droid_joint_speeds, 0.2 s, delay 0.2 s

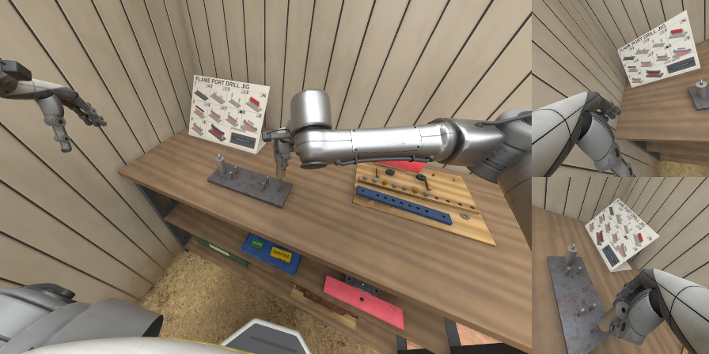R joints 89 37 -76 121 55 -79 84, 572 77 160, 1 1 -100, 91 40 1, 23, tips 15 29 134, 25 68 136, 7 67 135, -11 47 60. L joints -10 81 49 130 78 -102 45, 415 562 284, 0 0 -100, -94 -35 0, 104, tips 9 10 133, 25 -112 135, 6 -113 135, -11 -113 131. Torso joints 663. Base. Camera 134 22 516, 70 17 -69, 24 -97 0

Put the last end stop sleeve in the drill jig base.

[-0.08, -0.03, -0.15, 0.00, -0.18, 0.07, 0.09, 0.93, 0.000, 0.001, 0.005, 0.000, 0.000, 0.000, -0.002, 0.007, 0.001, 0.000, 0.000, 0.000, 0.07, 0.12, 0.09, -0.09, 0.14, -0.08, 0.00, 0.00, 0.000, 0.000, 0.000, 0.000, 0.000, 0.000, 0.000, 0.000, 0.000, 0.000, 0.000, 0.000, -0.069, 0.000, 0.000, 0.00]
